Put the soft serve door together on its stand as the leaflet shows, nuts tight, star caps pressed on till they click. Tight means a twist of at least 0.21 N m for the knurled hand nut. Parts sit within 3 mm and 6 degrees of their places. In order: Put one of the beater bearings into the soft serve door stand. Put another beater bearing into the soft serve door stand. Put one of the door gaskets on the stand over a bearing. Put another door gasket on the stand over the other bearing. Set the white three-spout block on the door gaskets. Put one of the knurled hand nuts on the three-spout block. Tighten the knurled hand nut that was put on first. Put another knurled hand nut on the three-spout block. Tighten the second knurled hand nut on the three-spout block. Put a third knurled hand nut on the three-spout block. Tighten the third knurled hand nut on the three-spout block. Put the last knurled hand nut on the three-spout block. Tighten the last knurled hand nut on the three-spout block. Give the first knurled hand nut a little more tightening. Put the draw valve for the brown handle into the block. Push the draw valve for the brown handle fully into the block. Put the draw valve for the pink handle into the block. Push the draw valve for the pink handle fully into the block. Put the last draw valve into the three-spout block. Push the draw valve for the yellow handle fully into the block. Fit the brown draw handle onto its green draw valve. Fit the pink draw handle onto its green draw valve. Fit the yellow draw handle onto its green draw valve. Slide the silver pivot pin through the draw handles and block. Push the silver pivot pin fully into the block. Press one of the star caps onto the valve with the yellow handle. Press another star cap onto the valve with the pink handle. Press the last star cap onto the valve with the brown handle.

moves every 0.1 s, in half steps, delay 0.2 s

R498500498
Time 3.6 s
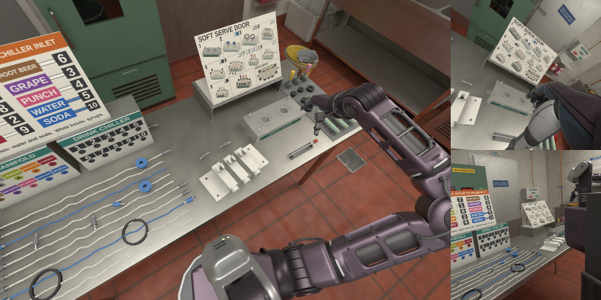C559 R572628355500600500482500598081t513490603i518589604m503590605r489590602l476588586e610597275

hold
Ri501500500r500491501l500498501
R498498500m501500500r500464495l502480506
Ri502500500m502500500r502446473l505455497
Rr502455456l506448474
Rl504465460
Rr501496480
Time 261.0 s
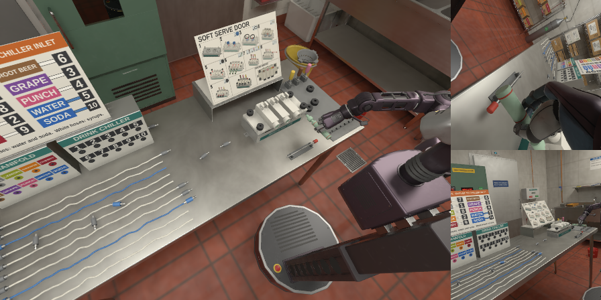C559 R617696398482593531415501447019t512523604i520554605m505554605r492535547l482535543e709645390

R474494498
R488498503
hold
hold
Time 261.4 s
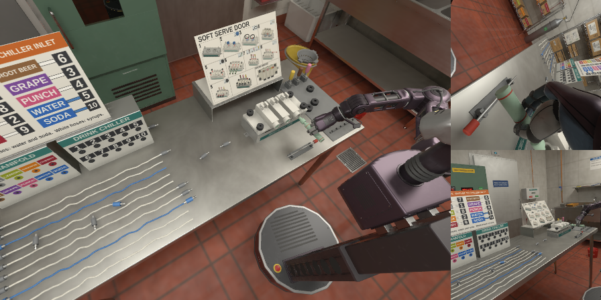C559 R608695395481593531415501447019t512523604i520554605m505554605r492536547l482535543e701644395

hold
R496498498
R492498501502500502500
R490498505
R491500507
R493500509
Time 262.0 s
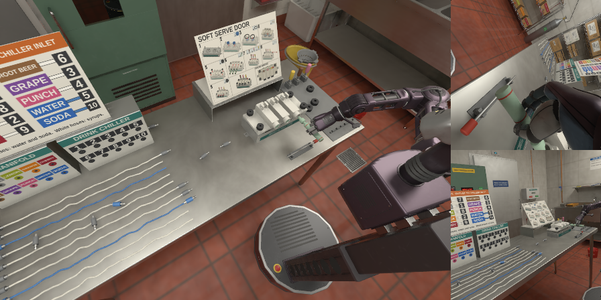C559 R608695395481593531415500447019t512523604i520554605m505554605r492536547l482535543e700644395

R493498509
R493498509
R491498507
R491500509
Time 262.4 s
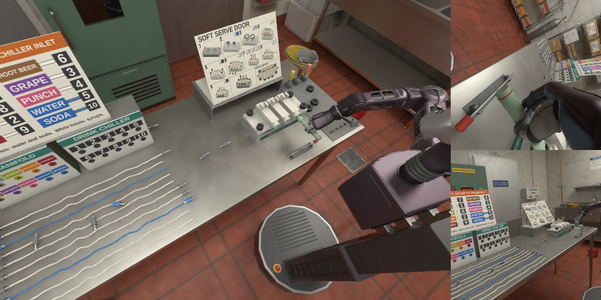C559 R606695397480593532415500447019t512523604i520554605m505554605r492536547l482535543e699644396

R493498509
R493498509
R493498509
R493500509t501518494i499490497m500493497r499501500
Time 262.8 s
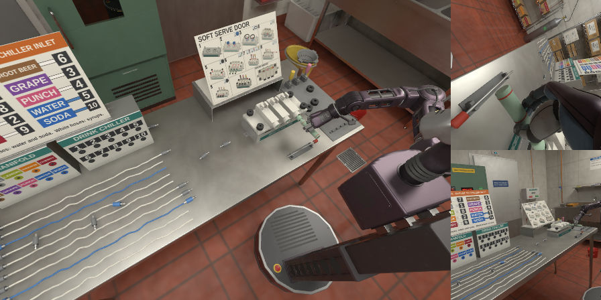C559 R605695399480593532415500447019t512523604i520554605m505554605r492536547l482535543e697645397

R493500507
R492498505
R496498502
hold
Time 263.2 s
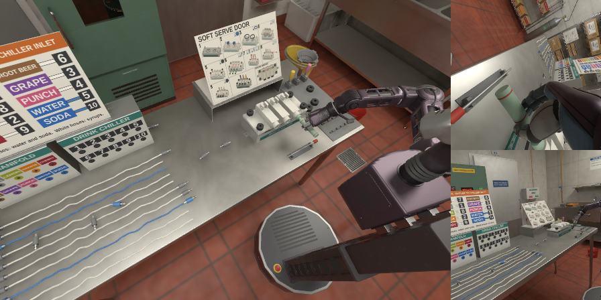C559 R604695401480593532415500447019t512523604i520554605m505554605r491536547l482535543e696645397

hold
hold
R491500509
R483498519
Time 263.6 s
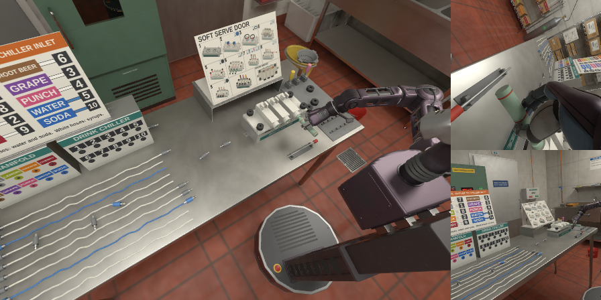C559 R603695402480593532415500447019t512523604i520554606m505554605r491536547l482535543e696645397

R476498530
R475498534e475496510
R478498530
R482498524
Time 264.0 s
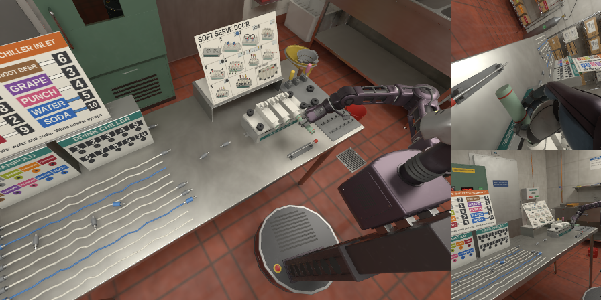C559 R600695406480593531415500447019t512523604i520554606m505554605r491536547l482535543e693645398

R489498511
hold
hold
Rt500514496i498492498m500495498
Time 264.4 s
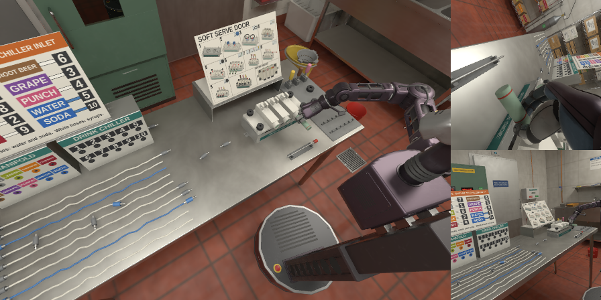C559 R598695411480593531415500447019t513523604i520553606m505554605r491536547l482535543e689645400

Rt500505499i499497499m500498499
Rt500499500i500501500m500501500
Rt500497500i501503500m500503500
Rt500496500i501505500m500506500
Rt500493500i500510500m500508500r500498502l500500502
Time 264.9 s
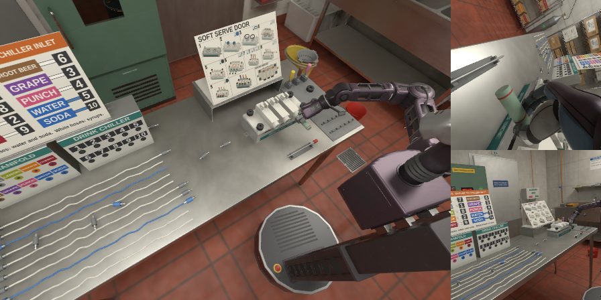C559 R597695411480593532415500447021t513521604i520554606m505554605r491536547l482535543e689645400

Ri499507500r500499502l500499503
Rt500498500r500498505l501498505
Rr500499503l500499503
Rr500500502l500500503
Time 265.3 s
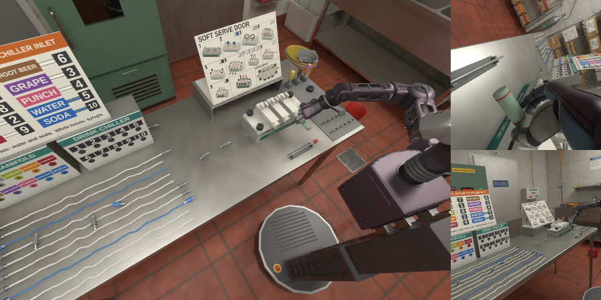C559 R597695411480593532415500447035t513515604i520563606m505562605r491535549l482534544e689645400

R502500496r500500502l500500502
R509500483
R519500464l501500502
R535500439r500500502
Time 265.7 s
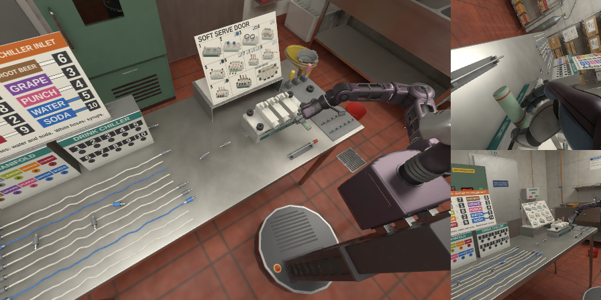C559 R598695411480593532415500447035t513515604i520563606m505563605r491534552l481533548e689645400

R548500424
R557500435
R555500461r500500501
R538500495
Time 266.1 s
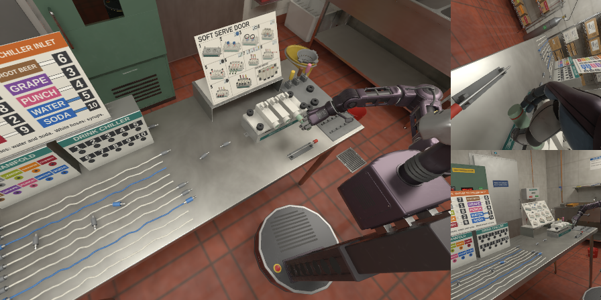C559 R604695400480593532415500447035t513515604i520563606m505563605r491534554l482533550e696644397

R514502519e512496495
R491500535e491494507
R477500542e475496514
R468500549
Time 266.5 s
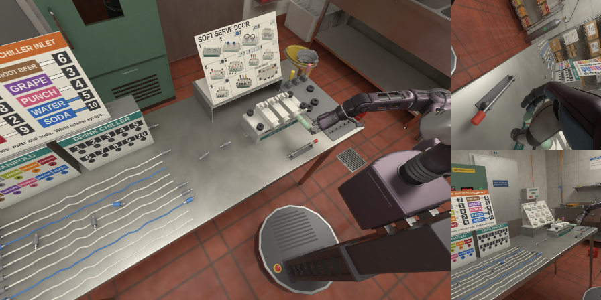C559 R612695398480593532415500447035t513515604i520563606m505563605r491534555l482533550e704644393

R464500553
R466498551
R471498542
R478498530
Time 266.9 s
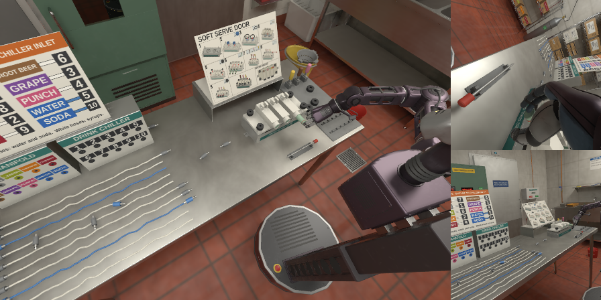C559 R607695407480593531415500447035t513515604i520563606m505563605r491534555l482533550e698644396

R485498519
R489498515
R491500513
R493500509
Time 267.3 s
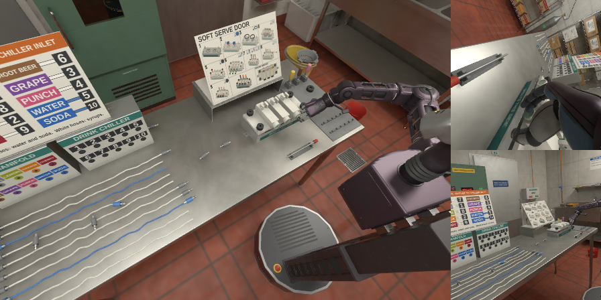C559 R602695414480593531415500447035t513515604i520563606m505563605r491534555l482533550e693646398

hold
hold
R496500500
R496500502
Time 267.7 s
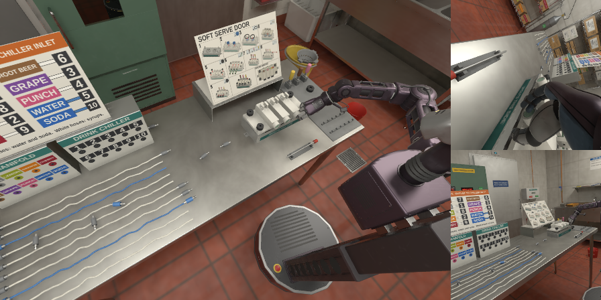C559 R601695416480593532415500447035t513515604i520563606m506563605r491534555l482533550e691646399

Rm499501501
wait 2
R505498490
R517494483500504500500t500501500i500499500
R522482502494518498500
R523466534488534497500m500499500
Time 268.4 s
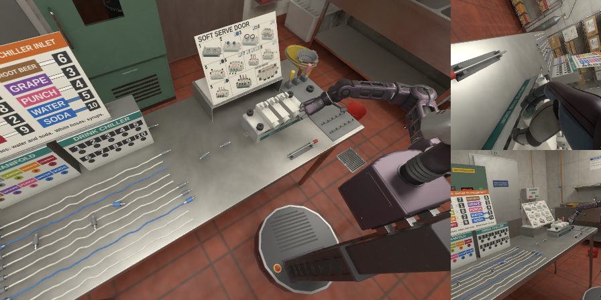C559 R602695416480593532415500447035t513515604i520563606m505563605r491534555l482533550e692646399

R517456563484544495500e498466500
R514454577483546493500e488462503
R512454579485546493500
R512458569488540495500
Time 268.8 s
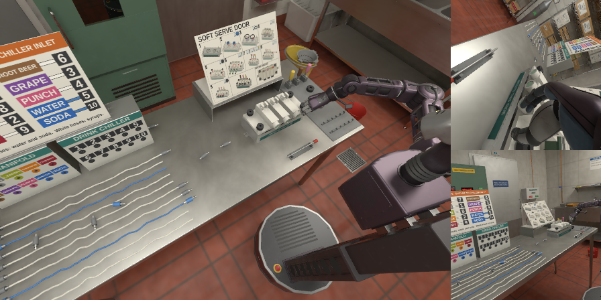C559 R606689421488595528407498464034t513516604i520562606m505563606r491534555l482533550e694642398

R510468551490530497500
R507478534494522498500
R501488516
hold
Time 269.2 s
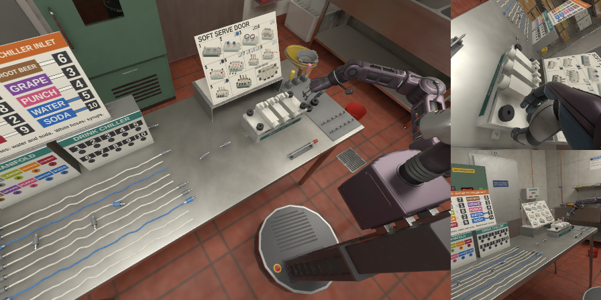C559 R609682435498598520400500491034t513516604i520562606m505562606r491534555l482533550e691637399

hold
R498500496500500500500
hold
B504500500
R500498498 B514498500
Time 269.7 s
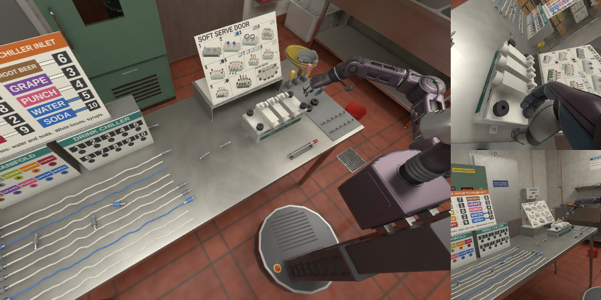C559 R610680437499598519400500496034t513516604i520562606m505562606r491534555l482533550e690636399

B528496500
B542495500
R497506508 B552494500
B556493500
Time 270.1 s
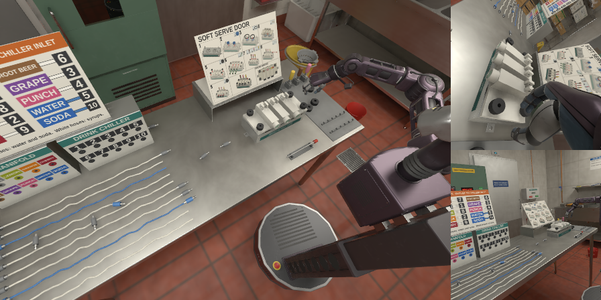C559 R609680442499598520400499496034t513516604i520562606m505562606r491534555l482533550e689636404

B555493501
B548494501
B538495500
B524497500
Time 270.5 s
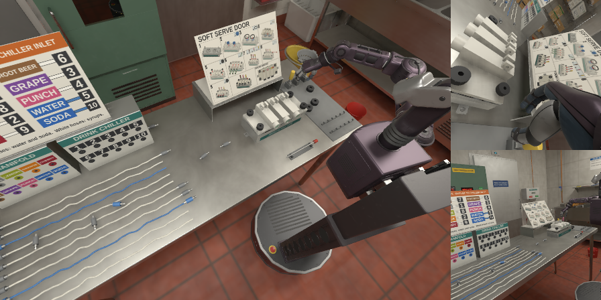C559 R605681466499598519400500496034t513516604i520562606m505562606r491534555l482533550e685636427

B510499500
hold
hold
hold
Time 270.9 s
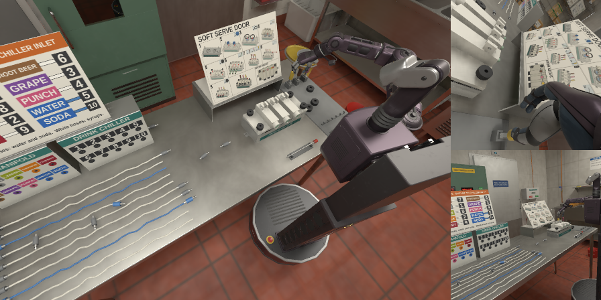C559 R603681478499598519400500496034t513516604i520562606m505562606r491534555l482533550e684636438

hold
hold
hold
hold
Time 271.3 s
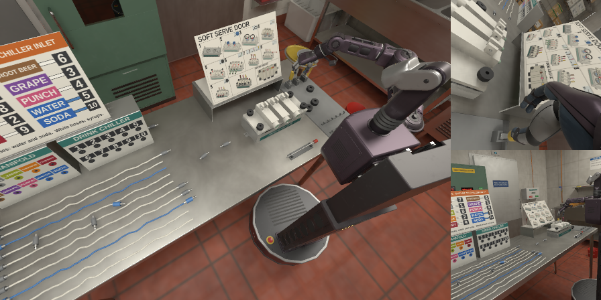C559 R603680477499598519400500496034t513516604i520562606m505562606r491534555l482533550e683636438

hold
hold
R503500510498508500500
R508500521494516500500
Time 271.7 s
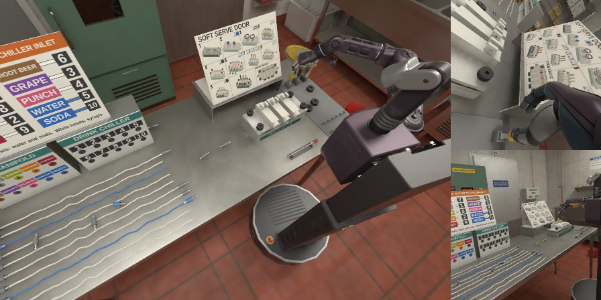C559 R603680477499598519400500496034t513516604i520562606m505562606r491534555l482533550e683636438

R515502539490528503500
R522504552486536503500
R527506562484544503500
R527506564484546503500
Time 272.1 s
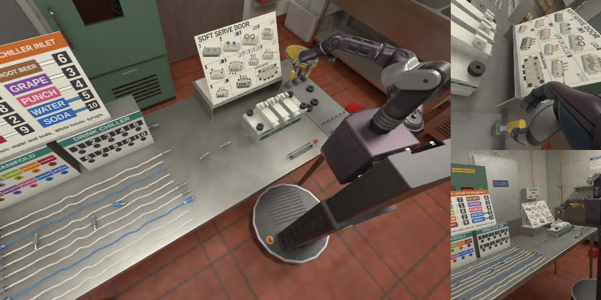C559 R605681482500599514401498510034t513516604i520562606m505562606r491534555l482533550e683636438

R527506564486544503500
R523508556488538503500
R515514537492526501500
R507522515
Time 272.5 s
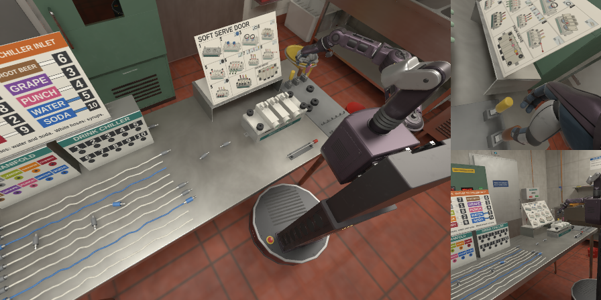C559 R611683495500600502408499539034t513516604i520562606m505562606r491534555l482533550e680638439

R502516502500504500500
R500506498502502500500
hold
hold
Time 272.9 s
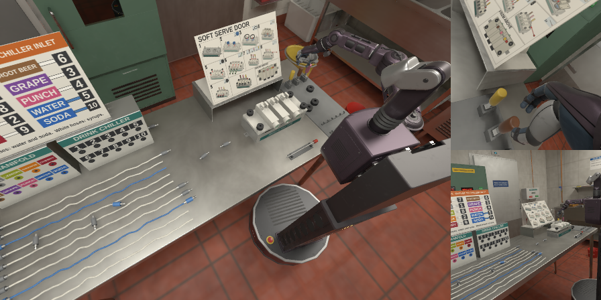C559 R613686499500600499412500547034t513516604i520562606m505562606r491534555l482533550e678640440

R500510496e498498502
R500522496
R502530496
R502532496
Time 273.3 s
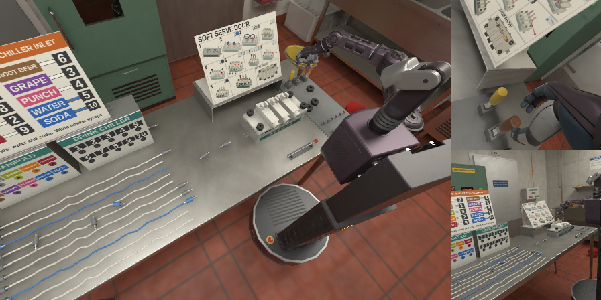C559 R613688499500600500412500547034t513516604i520562606m505562606r491534555l482533550e678640440

R500528496
R500522496
R500512496
R500504498
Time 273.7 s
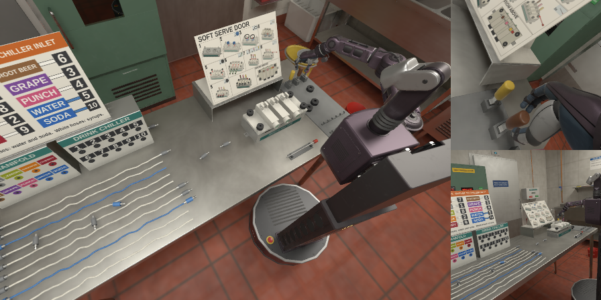C559 R613694498500600500412500547034t513516604i520562606m505562606r491534555l482533550e678642440

hold
Rt500505500i500494500m500494500
hold
Ri500494500m500494500
Rt500504500i500494500m500494500
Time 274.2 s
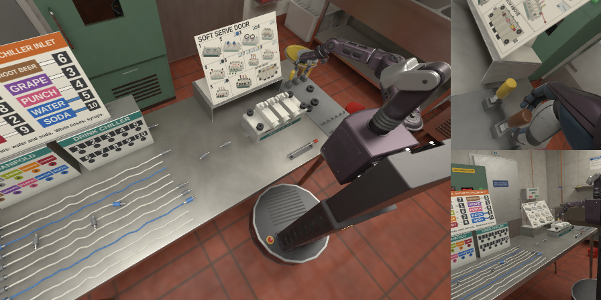C559 R613695498500600500412500547032t513517604i520561606m505562606r491534555l482533550e678643440

Rt500504500i500494500m500494500
Rt500504500i500494500m500494500
Rt500502500i500493499m500494499
Rt500504499i500497499m500498499
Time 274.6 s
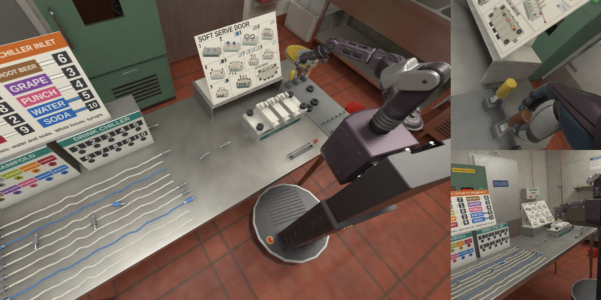C559 R613695498500600500412500547019t513522605i520553606m505553606r491534555l482533550e678643440

Rt501512497i499495498m500496498r500500498l500500498
Rt502520493i499494497m500494496
Ri498492497m500492496r500500498
Rt501519494i498490497m500490496r500500498l501500498
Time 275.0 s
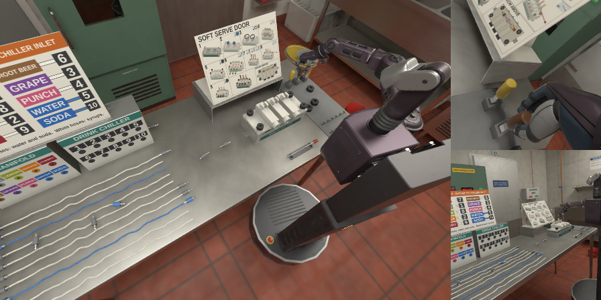C559 R613695498500600500412500547016t513522605i520551606m505551606r491534555l482533550e678643440

Rt501517495r500500498
Rr500500498l501500498
Rr500500498l500500498
hold
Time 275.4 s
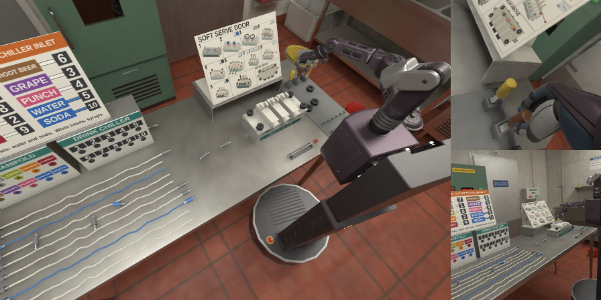C559 R613695498500600500412500547015t513524604i520551606m506551606r491534552l482533547e678643440

R498486498t502519494m499491496r500500498l500500498
R498466496
R498438496r500501498l500501498
R500410496
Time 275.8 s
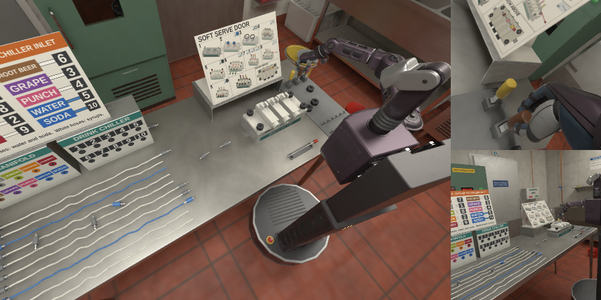C559 R613694498500600500412500547015t513523604i520550606m506551606r492534550l482533545e678643440

R500390496e498448496
R498380496e492438495
R487384483r500501499l500501499
R469396462
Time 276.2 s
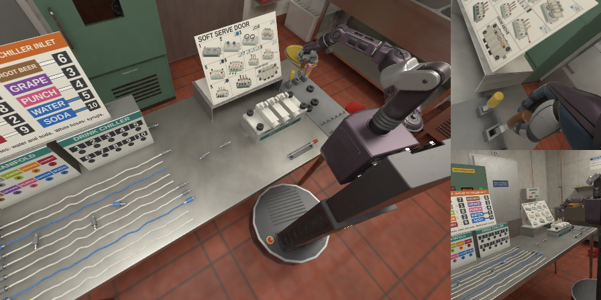C559 R613678498500600500412500547015t513524604i520550606m505551606r492535548l482534544e679636439

R451422438
R435458417
R426486406e497468490
R424498404e487468493
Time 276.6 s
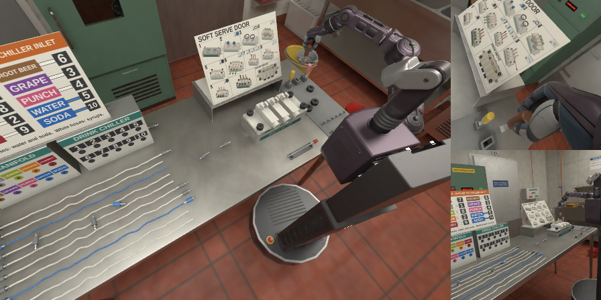C559 R608658492500600500412500547015t513524604i520550606m505551606r492536547l482535543e677625438

R424502404e477468494
R422504402
R424504402
R424502402
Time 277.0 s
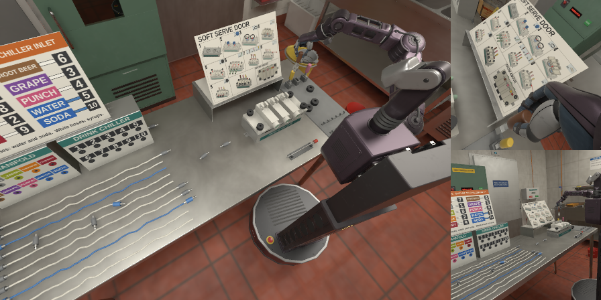C559 R593656473500600501412500547015t513524604i520550606m505551606r492536547l482535543e675618436

R424502404
R422502404e437466489
R422504404
R424504402
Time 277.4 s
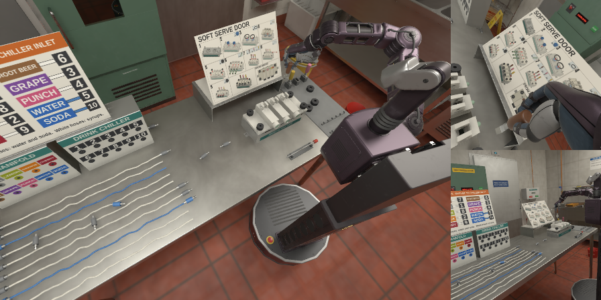C559 R578657454500600500412500547015t513524604i520550606m505551606r492536547l482535543e665613435

R428504405
R429502409
R440504425e432480475
R460508447
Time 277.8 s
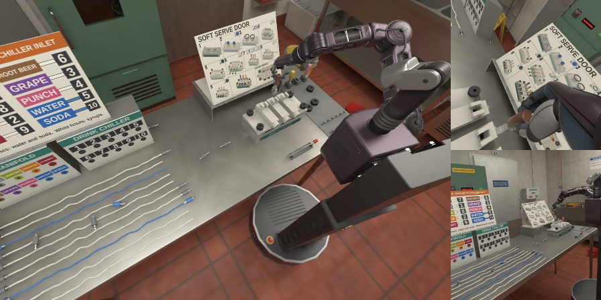C559 R563658436500600500412500547015t513524604i520550606m505551606r492536547l482535543e651607432

R480508472
R491504487
hold
hold
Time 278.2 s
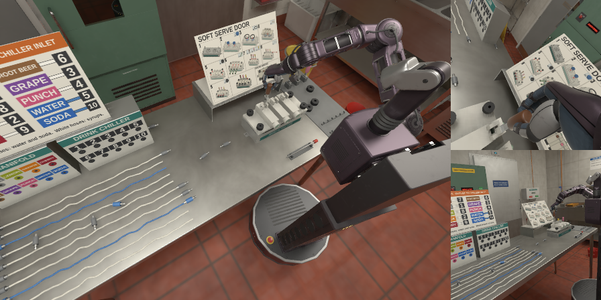C559 R554660424500600500412500547015t513524604i520550606m505551606r492536547l482535543e640604429

R500500498
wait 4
R500500498500498500500
R500502498500496500500
R500506498
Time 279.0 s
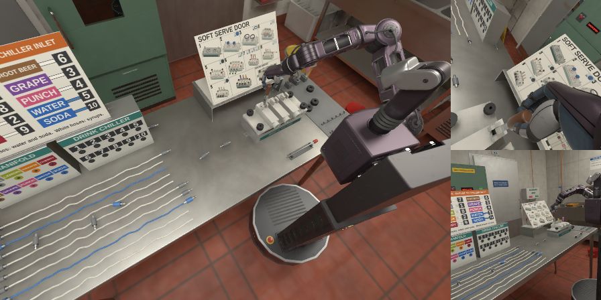C559 R553660424500600500412500547015t513524604i520550606m505551606r492536547l482535543e639604428

R500508498
R500510498
R500512498
R500512498
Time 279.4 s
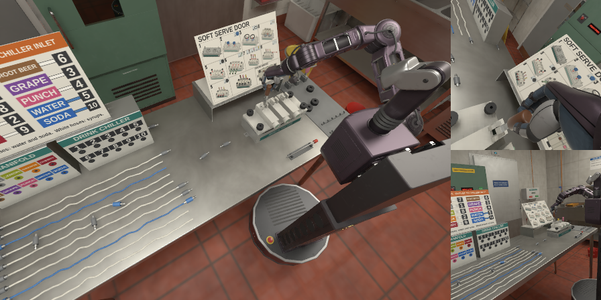C559 R554661424500600500411500546015t513524604i520550606m505551606r492536547l482535543e640605429

R498512498
R498510498
R500510498
R500510498
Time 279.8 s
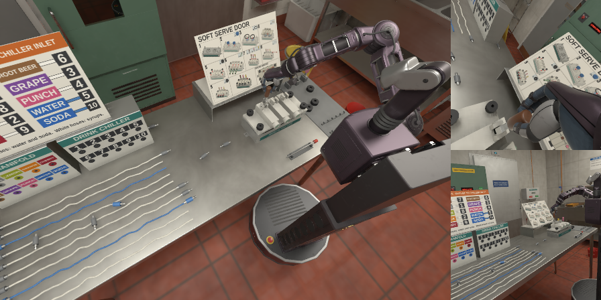C559 R554664424500600500411500546015t513524604i520550606m505551606r492536547l482535543e639606430

R500512498
R500512498
R500512498
R500510498
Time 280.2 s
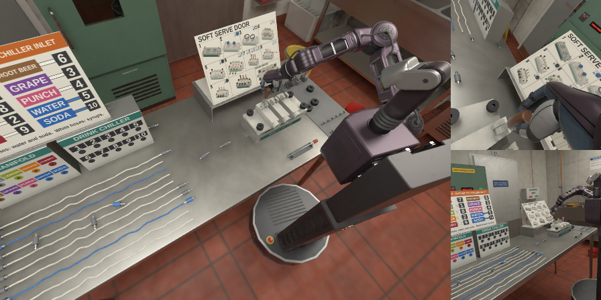C559 R554666424500600500411500546015t513524604i520550606m505551606r492536547l482535543e639607430

R500512498
R500512498
R500512498
R500508498
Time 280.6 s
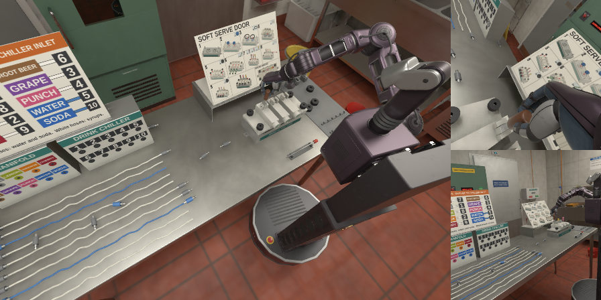C559 R554668424500600500411500546015t513524604i520550606m505551606r492536547l482535543e638609431

hold
Rt501519494r500501499
hold
hold
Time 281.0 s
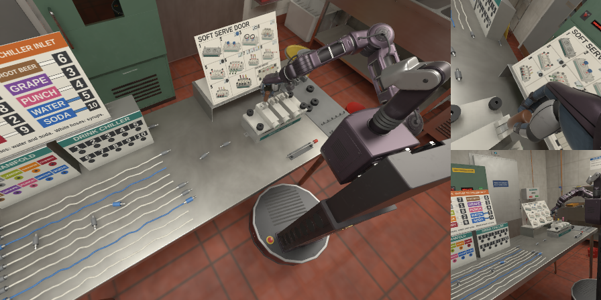C559 R554670424500600500411500546015t513524604i520550606m505551606r492536547l482535543e638610431

Rt500510497i499495498m500496498
Rt501500500i500499500m500499500r500499500
Rt500498500i500502500m500502500
Rt500496500i500504500m500504500
Rt500491499i500512499m500512499r500500501l500500501
Rt500491499i500512499m500511499r500499503l501497503
Rt500496500i500508500m500507500r500499506l500499504
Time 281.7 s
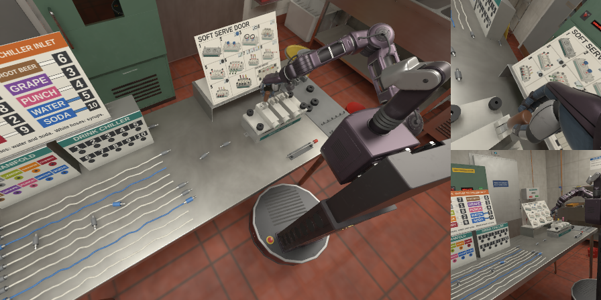C559 R554670424500600500411500546021t513520605i520553606m505554606r492535547l482535543e638610431

Rl501499505
R500490498t500502500l500500504
R500472500t500502500i500499500r500500502l501499503
R510466519r500500502
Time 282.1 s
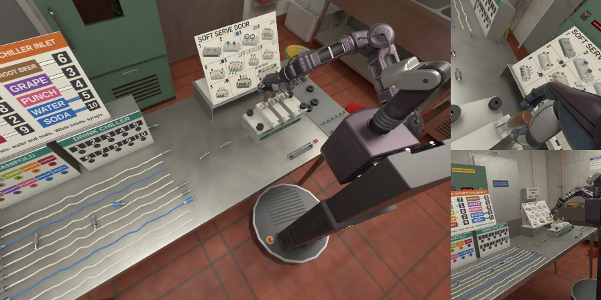C559 R554670424500600500411500546036t513515604i520563606m505563605r492534552l482534547e638610431

R528476550l500500501e541496509
R544494577e556510518
R552508592r500499501e560524523
R554516596e560534525
